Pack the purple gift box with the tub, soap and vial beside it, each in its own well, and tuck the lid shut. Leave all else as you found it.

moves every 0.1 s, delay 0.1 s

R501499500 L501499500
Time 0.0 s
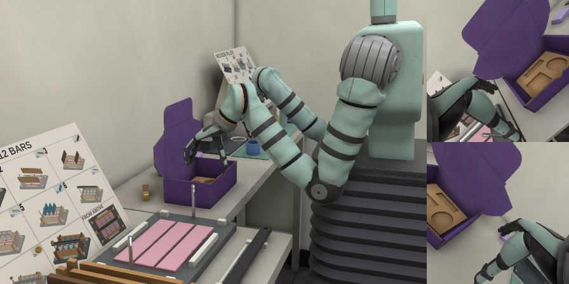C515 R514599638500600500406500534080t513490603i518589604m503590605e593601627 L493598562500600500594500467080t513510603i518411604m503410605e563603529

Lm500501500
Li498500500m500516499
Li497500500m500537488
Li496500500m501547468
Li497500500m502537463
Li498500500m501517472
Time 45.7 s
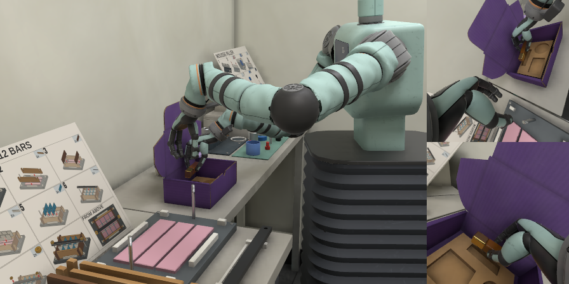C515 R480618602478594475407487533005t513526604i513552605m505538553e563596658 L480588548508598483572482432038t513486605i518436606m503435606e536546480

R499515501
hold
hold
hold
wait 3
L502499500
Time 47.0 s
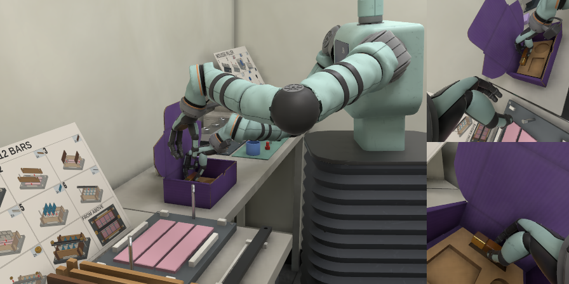C515 R480623603471594481408479534005t513526604i513552605m505538553e564596659 L480589547508598483572482432038t513486605i518436606m503435606e537546480

R502504501
R501503499
R501501497
R501502499499500498500
R500503501497500495500
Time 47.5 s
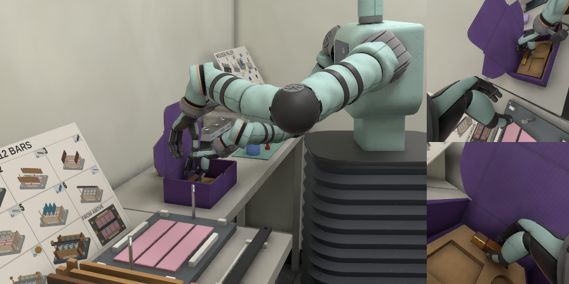C515 R480625602470594481408478533005t513526604i513552605m505538553e565596659 L480589547508598483572482432038t513486605i518436606m503435606e537546480

R499503502496500493500
R499503503496500494500
R500503503497500496500 L500499501
hold
hold
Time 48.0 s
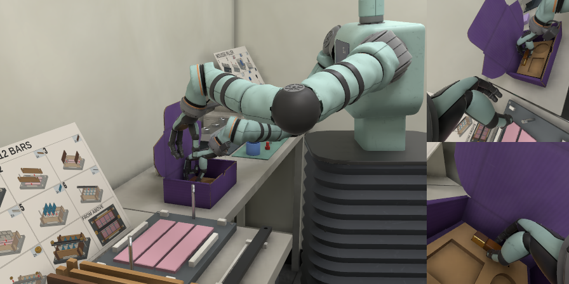C515 R480626602479594475407488534005t514527604i513552605m505538553e564596659 L480589547508598483572483432038t513486605i518436606m503435606e536546480

hold
Rt501511497i501488496
Rt500504499i500496499
Rt500499500i500501500
Rt500498500
Rt500498500i501501500
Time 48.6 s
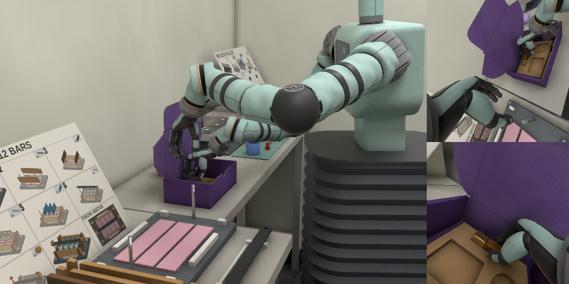C515 R480626603479594475407488534007t515526604i513554606m505538553e563596659 L480589547508598483572483432038t513486605i518436606m503435606e536547480

Rt499497500i500501499
hold
Rt499496501
R501500501t499496501
R503491503501499500500e499498505
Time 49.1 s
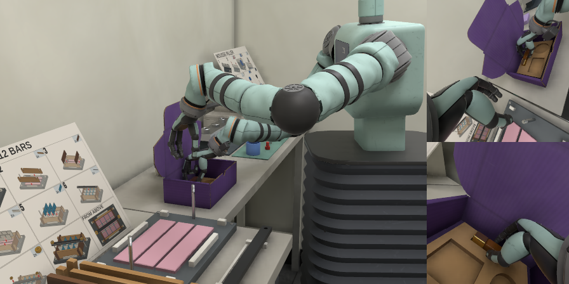C515 R480626603479594475407488534008t515526604i513555605m505538553e564596659 L480589547508598483572483432038t513486605i518436606m503435606e536546480

R507479507501498500500t498495501i500500501e500498509
R516467516501495500500t499499500i500501500m500499502e506499518
R524461525502491499500t499501500m500499506e510498527
R529462535503488499500m500498506e513495537
R531468543503487498500m500500505e516490547
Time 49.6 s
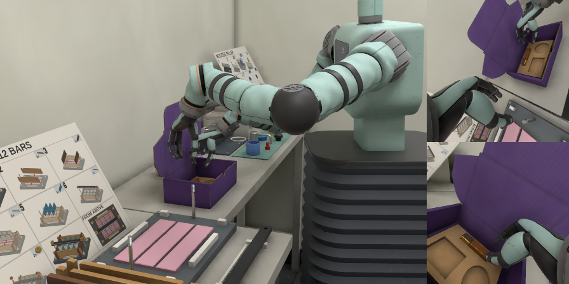C515 R490610613483595476403488521011t513523604i513556605m505536558e568595672 L480588547508598483572483432038t513486605i518436606m503435606e537546480

R529477549504485498500i500499500m500500504e520481556
R524486554505482498500m500501503
R515495557505480498500m500500502
R504502556505478498500
R489505547505478498500m500500501
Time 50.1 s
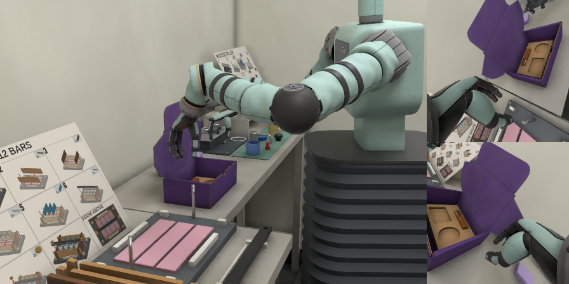C515 R500604643493598480402490485010t513523604i513555605m506537562e581578704 L480588548508598483572483432038t513486605i518436606m503435606e537546480

R474506534505479499500e487473517
R461507519505478500500e469485499
R451509506506476500500e455492485
R445509493506475501500e445497470
R444509483506476502500
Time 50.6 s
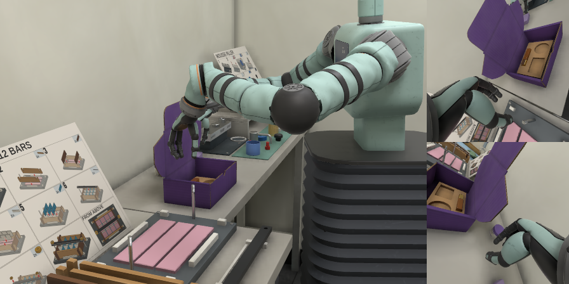C515 R477610651501599489418495443010t513523604i513555605m506537562e562569701 L480589548508598483572482433038t513486605i518436606m503435606e536546480

R448508477506479503500
R455507476506481503500
R468505480505486503500
R480503484503491502500
R491501491502496502500
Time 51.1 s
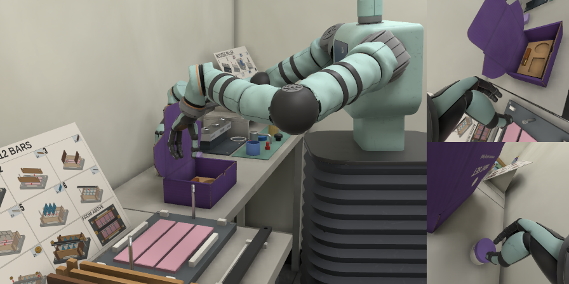C515 R455614641500600497440498420010t513523604i513555605m506537562e538565678 L480589547508598483572482432038t513486605i518436606m503435606e537546480

hold
hold
hold
Rt500496500i500504500
Rt500491500i500509500
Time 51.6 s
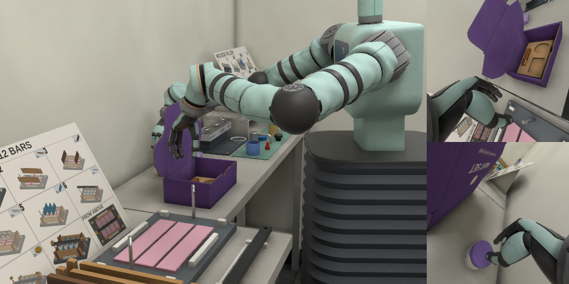C515 R454615640499600498440498420011t513523604i513556605m506537562e538565677 L480588548508598483572482432038t513486605i518436606m503435606e537546480

Rt500486500i500514500
Rt500483500i500517500
Rt500483500i500516500
hold
hold
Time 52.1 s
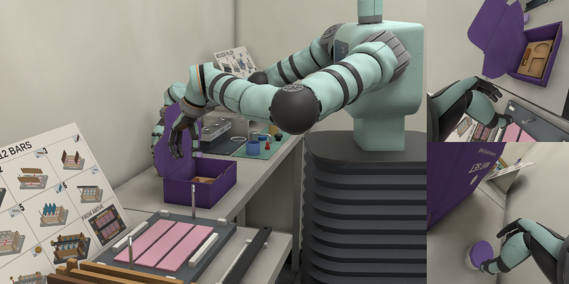C515 R454615640499600498440498420043t513501605i513578605m506537562e538565677 L480588548508598483572482432038t513486605i518436606m503435606e537546480

hold
R501499500
R501505501
R501512502
R502516502501500500500
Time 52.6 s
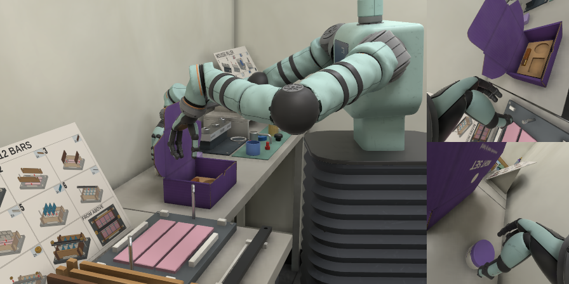C515 R454618641499600498440498420046t513499605i513579605m506537562e538566676 L480589548508598483572482432038t513486605i518436606m503435606e537546480

R502517500
R501514500
R501508500
R502502500
hold
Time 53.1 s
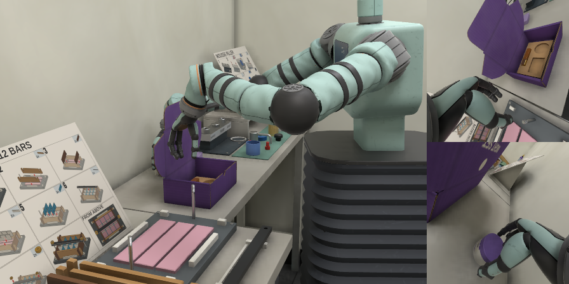C515 R454625641499600499440499420046t513499605i513579605m506537562e537568672 L480589548508598483572482432038t513486605i518436606m503435606e537546480

hold
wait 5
Rt500505500i500494500
hold
Ri500494500
Rt500504500i500494500
